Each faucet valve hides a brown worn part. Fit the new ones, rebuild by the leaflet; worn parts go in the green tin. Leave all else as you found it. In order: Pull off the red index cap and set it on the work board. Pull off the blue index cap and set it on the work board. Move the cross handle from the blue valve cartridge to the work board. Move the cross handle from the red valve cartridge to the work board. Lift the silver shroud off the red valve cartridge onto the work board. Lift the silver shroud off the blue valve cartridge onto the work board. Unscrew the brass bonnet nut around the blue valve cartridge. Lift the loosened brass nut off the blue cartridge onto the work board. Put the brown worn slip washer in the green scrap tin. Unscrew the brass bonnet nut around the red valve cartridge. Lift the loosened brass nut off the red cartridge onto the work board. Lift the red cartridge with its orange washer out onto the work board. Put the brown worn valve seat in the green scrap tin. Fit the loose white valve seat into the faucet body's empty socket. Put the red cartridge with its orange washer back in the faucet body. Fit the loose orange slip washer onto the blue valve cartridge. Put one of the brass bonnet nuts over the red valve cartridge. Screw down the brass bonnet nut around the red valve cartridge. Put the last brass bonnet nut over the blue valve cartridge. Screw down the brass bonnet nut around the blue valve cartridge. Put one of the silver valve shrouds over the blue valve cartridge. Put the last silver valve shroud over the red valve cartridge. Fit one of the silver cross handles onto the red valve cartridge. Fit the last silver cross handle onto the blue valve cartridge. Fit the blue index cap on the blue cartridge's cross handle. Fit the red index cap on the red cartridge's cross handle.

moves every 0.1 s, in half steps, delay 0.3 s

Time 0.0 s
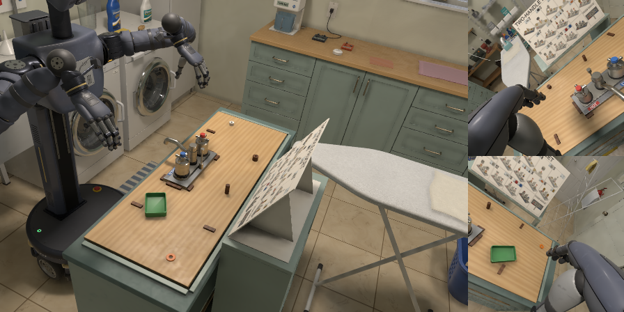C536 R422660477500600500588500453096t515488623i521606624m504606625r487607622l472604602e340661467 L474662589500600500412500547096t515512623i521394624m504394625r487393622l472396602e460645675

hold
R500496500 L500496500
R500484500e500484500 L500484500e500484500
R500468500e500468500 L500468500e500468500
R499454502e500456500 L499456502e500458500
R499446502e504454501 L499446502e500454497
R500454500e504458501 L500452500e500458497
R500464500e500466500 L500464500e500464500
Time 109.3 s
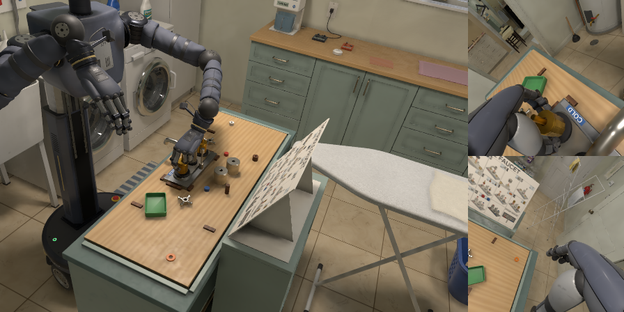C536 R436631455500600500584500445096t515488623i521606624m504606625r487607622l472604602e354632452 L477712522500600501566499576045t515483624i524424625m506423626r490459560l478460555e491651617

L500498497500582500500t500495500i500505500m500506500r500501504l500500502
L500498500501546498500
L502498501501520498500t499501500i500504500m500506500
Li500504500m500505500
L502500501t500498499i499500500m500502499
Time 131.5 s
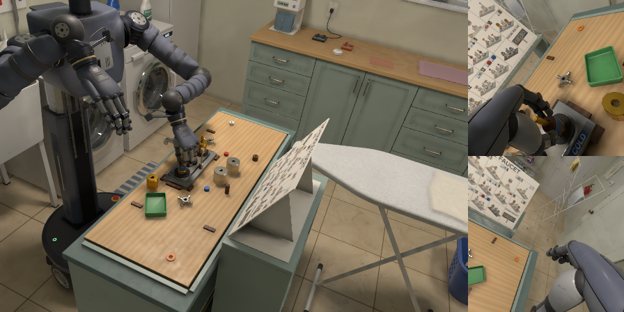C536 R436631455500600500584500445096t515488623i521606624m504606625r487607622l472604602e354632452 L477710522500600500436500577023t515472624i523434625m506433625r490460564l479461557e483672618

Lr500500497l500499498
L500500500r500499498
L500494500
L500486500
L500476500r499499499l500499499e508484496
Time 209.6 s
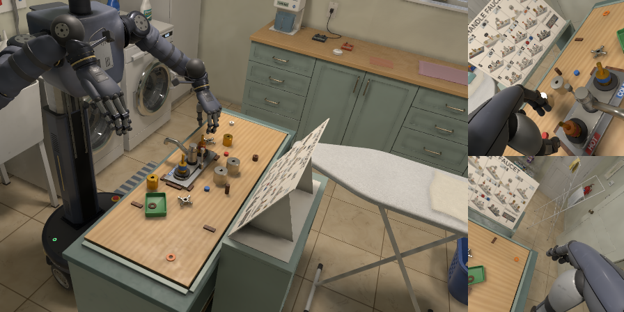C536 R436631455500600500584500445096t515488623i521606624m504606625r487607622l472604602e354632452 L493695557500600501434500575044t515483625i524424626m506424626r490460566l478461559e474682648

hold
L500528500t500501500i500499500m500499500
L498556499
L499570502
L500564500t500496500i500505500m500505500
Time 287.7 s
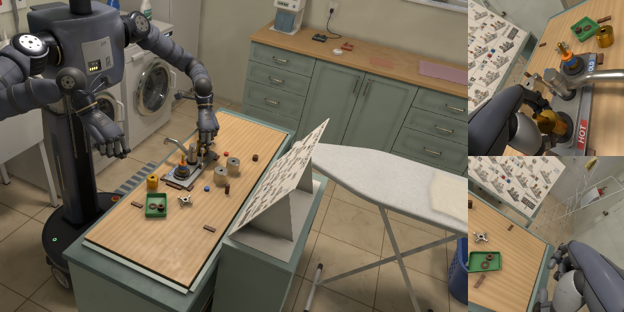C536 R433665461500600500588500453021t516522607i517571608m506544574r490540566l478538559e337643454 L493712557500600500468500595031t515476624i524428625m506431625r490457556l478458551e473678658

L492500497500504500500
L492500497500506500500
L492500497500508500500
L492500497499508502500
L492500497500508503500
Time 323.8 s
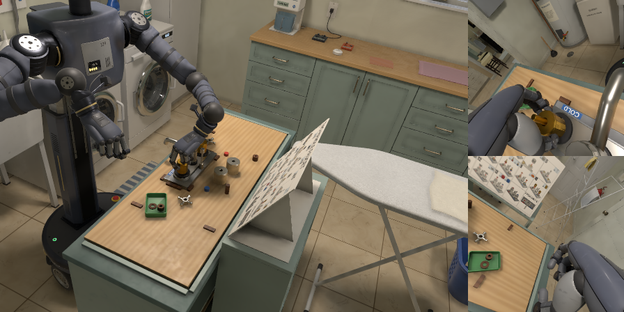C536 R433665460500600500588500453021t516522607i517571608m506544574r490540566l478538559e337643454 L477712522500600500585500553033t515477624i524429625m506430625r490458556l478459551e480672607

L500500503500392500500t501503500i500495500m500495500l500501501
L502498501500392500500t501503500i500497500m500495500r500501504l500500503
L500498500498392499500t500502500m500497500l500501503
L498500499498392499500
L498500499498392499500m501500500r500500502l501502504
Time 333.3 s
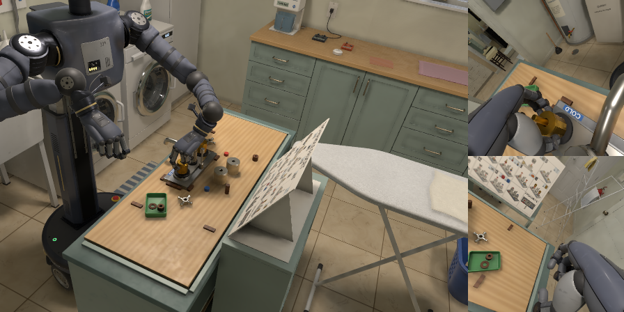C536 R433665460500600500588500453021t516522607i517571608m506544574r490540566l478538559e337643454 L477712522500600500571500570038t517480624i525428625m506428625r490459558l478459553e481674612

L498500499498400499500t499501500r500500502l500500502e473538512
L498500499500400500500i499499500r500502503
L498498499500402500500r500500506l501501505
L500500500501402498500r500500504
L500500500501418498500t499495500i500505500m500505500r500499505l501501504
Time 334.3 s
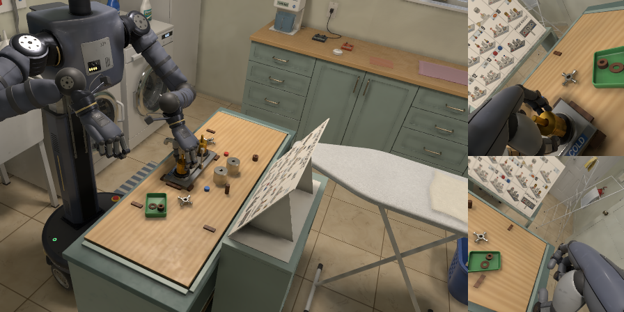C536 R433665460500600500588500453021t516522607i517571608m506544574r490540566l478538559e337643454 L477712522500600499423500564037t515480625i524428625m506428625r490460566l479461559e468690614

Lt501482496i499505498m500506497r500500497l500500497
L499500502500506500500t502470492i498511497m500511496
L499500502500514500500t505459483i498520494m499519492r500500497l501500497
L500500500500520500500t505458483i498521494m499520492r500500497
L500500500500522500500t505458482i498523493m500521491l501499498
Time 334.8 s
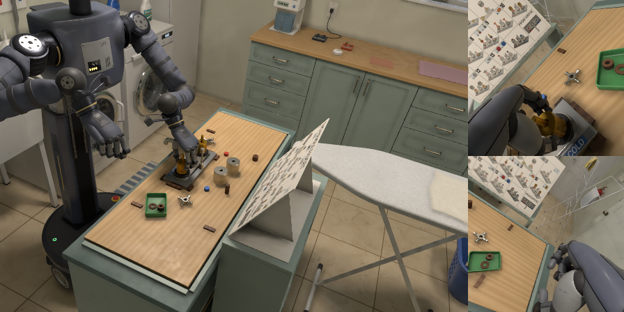C536 R433665460500600500588500453021t516522607i517571608m506544574r490540566l478538559e337643454 L477712522499600500422500563034t515479624i524429625m506430625r490460565l479461558e467690613

L500500500500522500500t503458482r500500497l500499498
L501500498500522500500m500520492l500500498
L498500499500518500500t501460483m499519492r500499497l500500498
L498500499500510500500t501461484i497521494m499518493r500499497l500499498
Lt500463485i497520494m500517493l500499498
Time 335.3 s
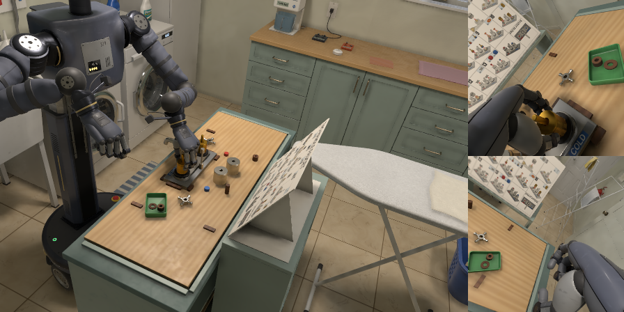C536 R433665461500600500588500453021t516522607i517571608m506544574r490540566l478538559e337643454 L477712522500600500435500576032t517477624i524429625m506431625r490460560l479460554e470688617

L500500500t500465486m501516494r500499498
Lt499466487i498519495l500499499
L500500500500502500500m501515495r499499499
L500500500500504500500
Lt498467488r499499499
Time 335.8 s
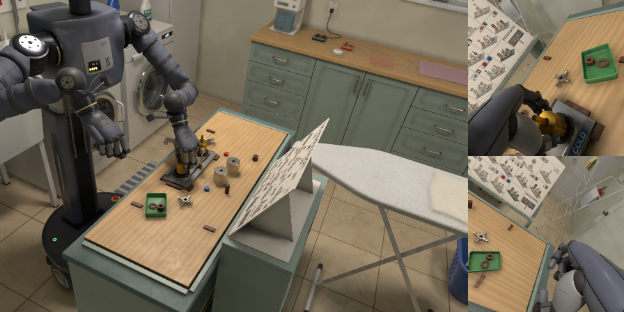C536 R433665461500600500588500453021t516522607i517571608m506544574r490540566l478538559e337643454 L477712522500600500439500579032t517477624i523429625m506431625r490458556l478459551e470688618

L500500500500506500500t498468488i498518495
Lt498468489m500515494
L500500500500506500500t498469489r500499500
L500500500500506500500
L500500500500506500500
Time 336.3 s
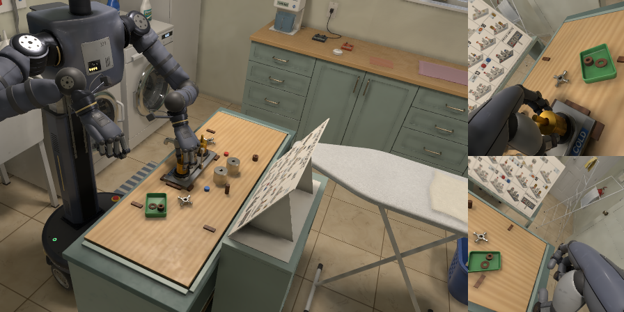C536 R433665461500600500588500453021t516522607i517571608m506544574r490540566l478538559e337643454 L477712522500600500442500581032t517477624i524429625m506431625r489457556l478458551e471688619

hold
Lt497468489
hold
hold
L498500499500504500500
L498500499500506500500
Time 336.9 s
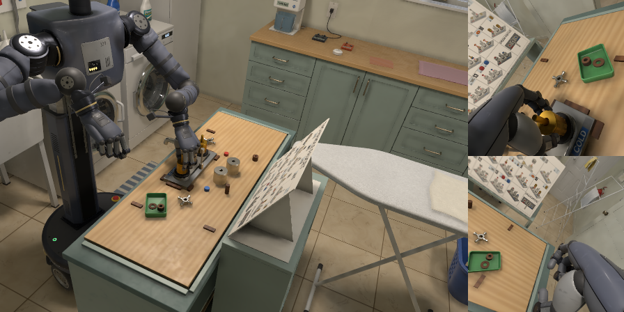C536 R433665461500600500588500453021t516522607i517571608m506544574r490540566l478538559e337643454 L477712522500600500444500583032t517477624i524429625m506431625r490457556l478458551e471688619

L500500500500506500500
L500500500500506500500
L500500500500506500500t496468488
L500500500500506500500
hold
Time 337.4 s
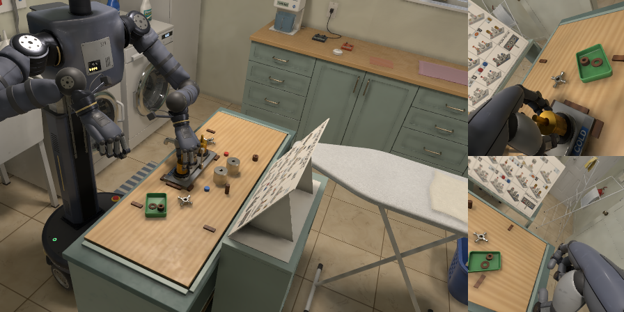C536 R433665461500600500588500453021t516522607i517571608m506544574r490540566l478538559e337643454 L477712522500600500446500584032t516477624i524429625m506431625r490457556l478458551e471687619

L500500500500504500500t497467488i498518495
L500500500500504500500
hold
hold
L500500500500504500500
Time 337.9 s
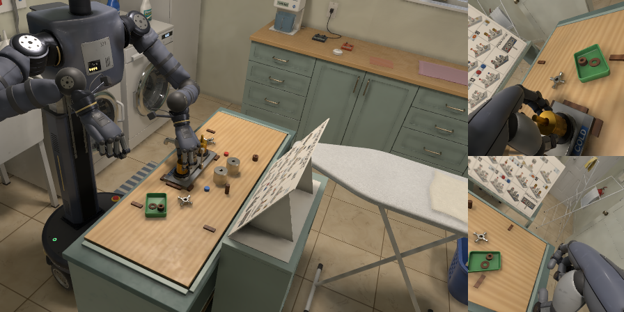C536 R433665461500600500588500453021t516522607i517571608m506544574r490540566l478538559e337643454 L477712522500600500449500586032t515477624i525429625m506431625r490457556l478458551e472687620

L500500500500506500500
L500500500500506500500
L500500500500506500500
L498500499500506500500
L498500499500506500500
L500500500500506500500
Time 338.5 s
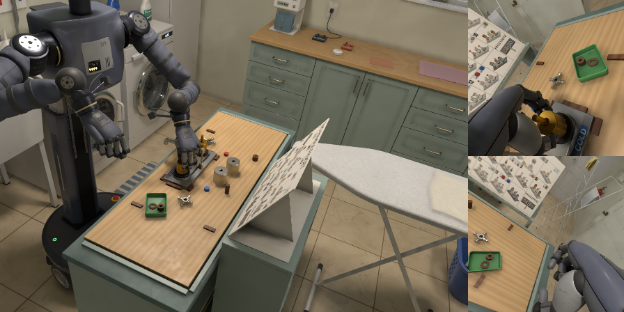C536 R433665461500600500588500453021t516522607i517571608m506544574r490540566l478538559e337643454 L477712522500600500452500587032t514477624i525429625m506431625r490457556l478458551e472687620

L500500500500506500500
hold
hold
L498500499500504500500
L498500499500506500500t499468489
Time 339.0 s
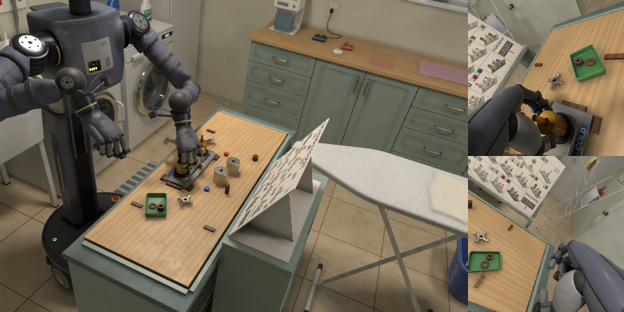C536 R433665461500600500588500453021t516522607i517571608m506544574r490540566l478538559e337643454 L477712522500600500454500589032t514477624i525429625m506431625r490457556l478458551e473686621

L500500500500506500500
L500500500500506500500
L498500499500506500500
L498500499500506500500
L498500499500508500500
hold
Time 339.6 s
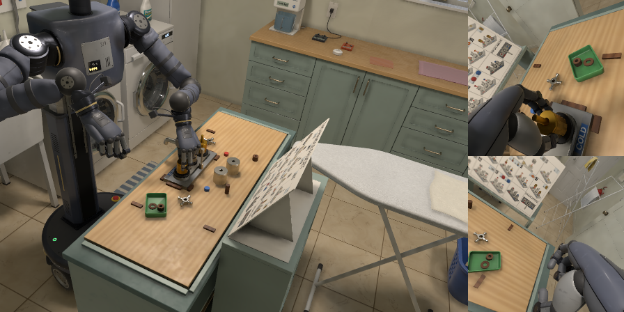C536 R433665461500600500588500453021t516522607i517571608m506544574r490540566l478538559e337643454 L478712522500600500457500590032t515477624i525429625m506431625r490457556l478458551e473686621

hold
L498500499500504500500
L500500500500506500500
hold
L500500500500504500500
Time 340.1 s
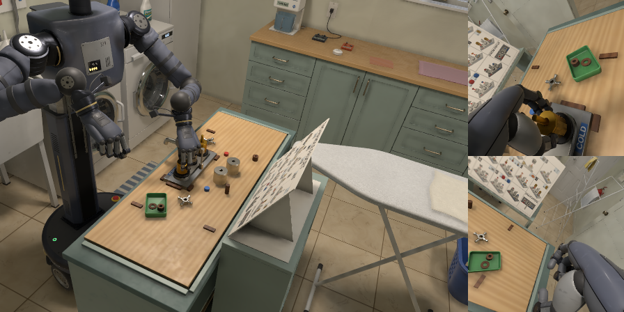C536 R433665461500600500588500453021t516522607i517571608m506544574r490540566l478538559e337643454 L477712522500600500460500592032t515477624i525429625m506431625r490457556l478458551e473686621

L498500499500506500500
hold
L498500499500506500500m500514495
hold
hold
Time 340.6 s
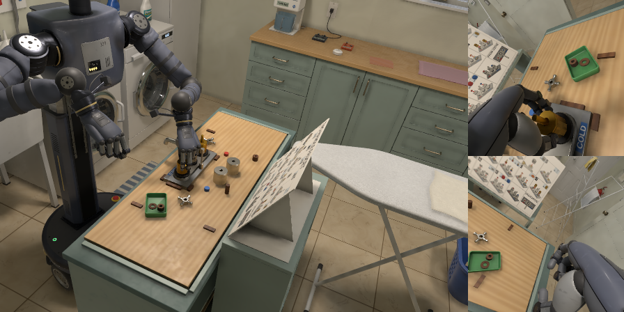C536 R433665461500600500588500453021t516522607i517571608m506544574r490540566l478538559e337643454 L477712522500600500463500593032t515477624i525429625m506431625r490457556l478458551e474685622

L500500500500504500500
L500500500500506500500
hold
L498500499500506500500
hold
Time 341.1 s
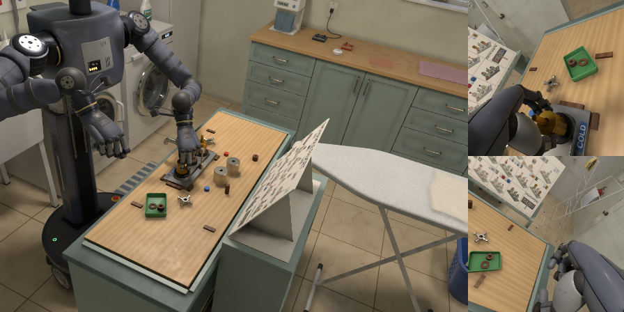C536 R433665461500600500588500453021t516522607i517571608m506544574r490540566l478538559e337643454 L477712522500600500465500594032t515477624i525429625m505431625r490457556l478458551e474685622

L500500500500506500500
hold
L498500499500506500500
hold
hold
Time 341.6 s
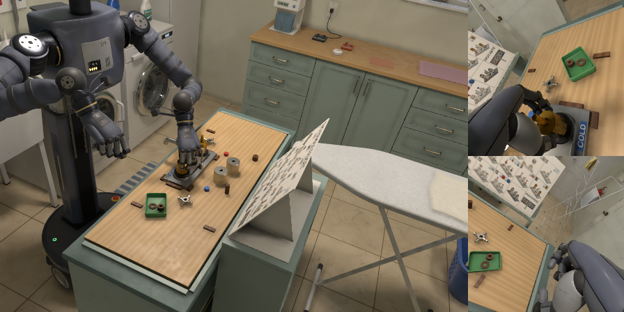C536 R433665461500600500588500453021t516522607i517571608m506544574r490540566l478538559e337643454 L477712522500600500468500595032t516477624i525429625m505431625r490457556l478458551e474685622

L498500499500504500500
L498500499500506500500
hold
L497500500500506500500
L497500500500508500500
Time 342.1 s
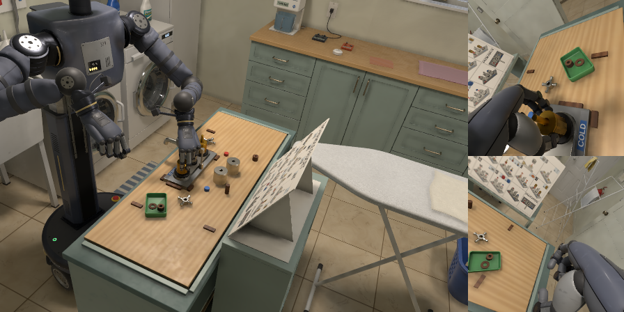C536 R433665461500600500588500453021t516522607i517571608m506544574r490540566l478538559e337643454 L477712522500600500470500595032t516477624i525429625m505431625r490457556l478458551e475684622

Lt496468488i496519494
L498500499500506500500
L498500499500506500500
Lt496467488
Lt496466487i498520494m501515495
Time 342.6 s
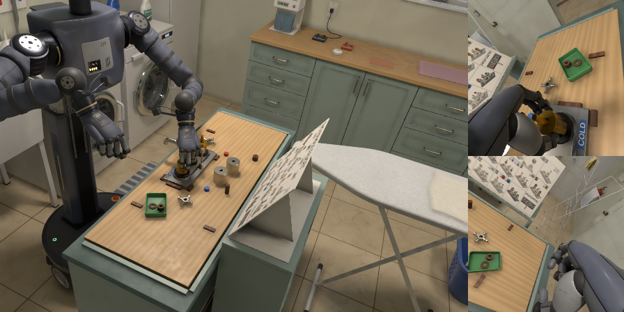C536 R433665461500600500588500453021t516522607i517571608m506544574r490540566l478538559e337643454 L477712522500600500473500596032t516477624i523429625m505431625r490457556l478458551e475684623

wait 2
L500500500500504500500
hold
L500500500502506501500
hold
L500500500500506500500t495467488i498519494m502514495
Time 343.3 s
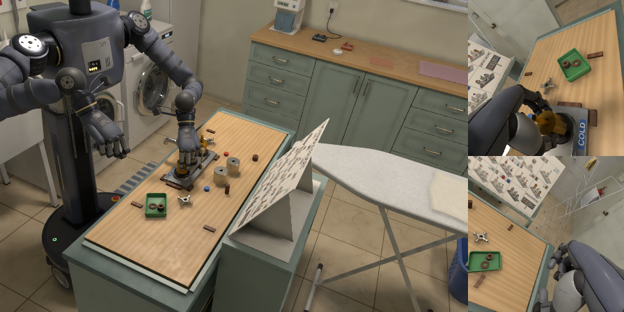C536 R433665461500600500588500453021t516522607i517571608m506544574r490540566l478538559e337643454 L477712522500600500475500597032t516477624i524429625m505431625r490457556l478458551e475684623

hold
hold
L497500500499504502500
Lt494468488m500513495
L497500500500504500500
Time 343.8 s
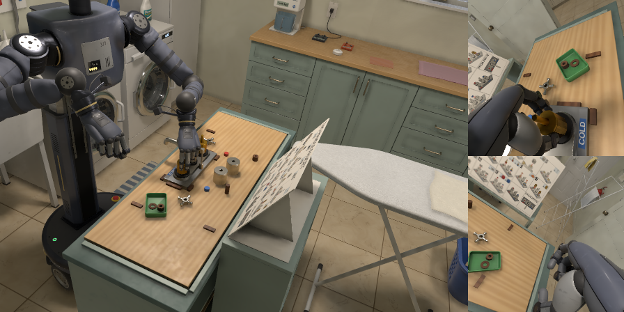C536 R433665461500600500588500453021t516522607i517571608m506544574r490540566l478538559e337643454 L478712522500600500477500597032t516477624i524429625m506431625r490457556l478458551e475683623

hold
hold
L498500499502504501500
hold
L499500502500506500500
hold
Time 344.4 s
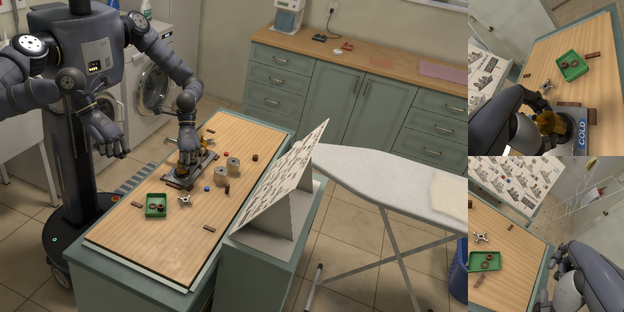C536 R433665461500600500588500453021t516522607i517571608m506544574r490540566l478538559e337643454 L477712522500600500478500598032t515477624i524429625m506431625r490457556l478458551e475683623

hold
L497500500500504500500
L497500500500506500500
hold
hold
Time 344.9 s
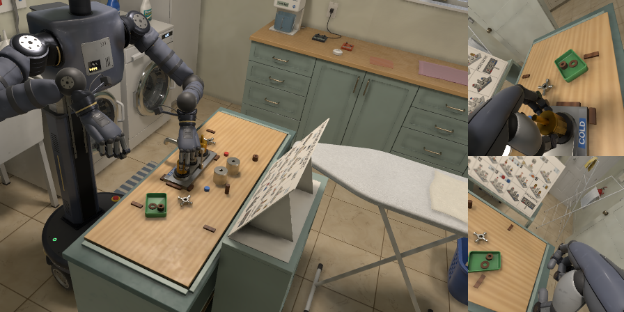C536 R433665460500600500588500453021t516522607i517571608m506544574r490540566l478538559e337643454 L477712522500600500480500598032t515477624i524429625m506431625r490457556l478458551e476683623

hold
L497500500502506501500
hold
hold
L497500500500504500500
L497500500500506500500
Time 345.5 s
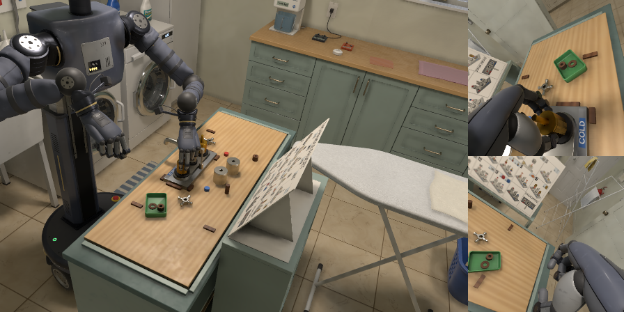C536 R433665461500600500588500453021t516522607i517571608m506544574r490540566l478538559e337643454 L477712522500600500481500598032t515477624i524429625m506431625r490457556l478458551e476683623

hold
hold
L497500500500504500500
hold
hold
